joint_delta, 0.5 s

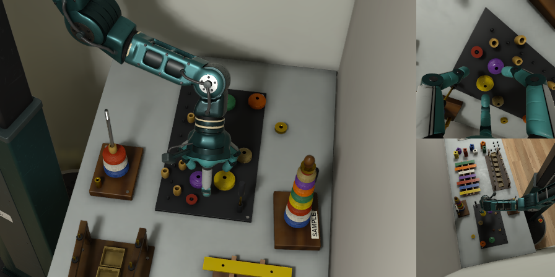R joints 83 19 63 -39 -72 -99, 66 -420 66, 2 1 -100, 91 42 2, 70, tips 0 -43 152, 37 22 153, -37 22 152. Torso joints 830. Base. Camera -667 -820 1332, 52 28 -81, 49 -87 1

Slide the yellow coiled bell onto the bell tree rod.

R452572346461536603501t500500500i500500500m500500500 B500500500
